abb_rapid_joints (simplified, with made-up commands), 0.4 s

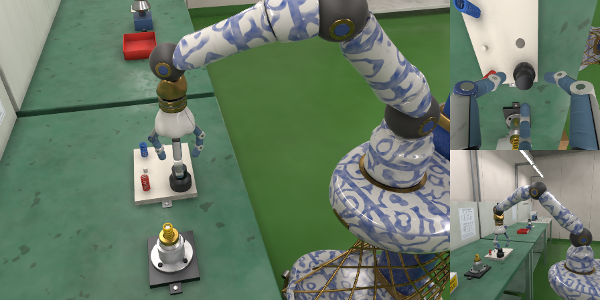R joints 4 37 -26 83 18 64 -167, 550 -187 949, 0 1 -100, -69 73 0, 72, tips 0 -44 147, 38 22 146, -38 22 146. Torso joints 498. Camera 728 509 1559, -30 -71 -63, -92 40 -1
MoveAbsJ [3.6,36.7,-26.4,82.9,17.5,64.5,-166.6], v10, fine, tool0;
g_MoveTo 72.2;
Set_thumb [0.0,-44.0,146.5];
Set_index [38.5,22.2,146.3];
Set_middle [-38.1,21.9,146.5];
Set_torso [497.9];

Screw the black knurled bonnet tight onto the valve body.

MoveAbsJ [3.6,37.3,-26.2,83.3,17.6,63.5,-166.4], v20, fine, tool0;
g_MoveTo 69.1;
Set_thumb [0.0,-41.0,146.5];
Set_index [36.5,21.2,146.3];
Set_middle [-36.0,20.9,146.5];
